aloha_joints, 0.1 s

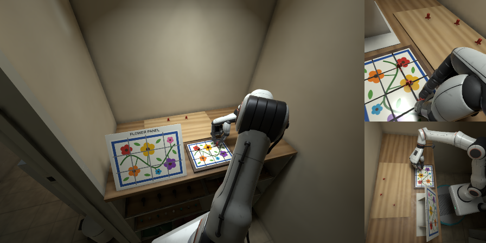R joints 50 29 88 4 97 -113, 463 -294 912, -31 26 -91, 84 53 -13, 0, tips 22 54 177, 23 79 178, 10 64 89, -15 61 79, -31 59 72. Torso joints 438. Base. Camera 21 121 1517, 72 -30 -62, -39 -92 0
[0.867, 0.513, 1.543, 0.064, 1.686, -1.976, 0.00, 0.022, 0.054, 0.177, 0.023, 0.079, 0.178, 0.010, 0.064, 0.089, -0.015, 0.061, 0.079, -0.031, 0.059, 0.072, 0.438, 0.000, 0.000, 0.000]

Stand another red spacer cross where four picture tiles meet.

[0.865, 0.512, 1.547, 0.067, 1.680, -1.975, 0.00, 0.023, 0.066, 0.173, 0.025, 0.066, 0.173, 0.009, 0.063, 0.090, -0.015, 0.061, 0.079, -0.031, 0.059, 0.072, 0.438, 0.000, 0.000, 0.000]
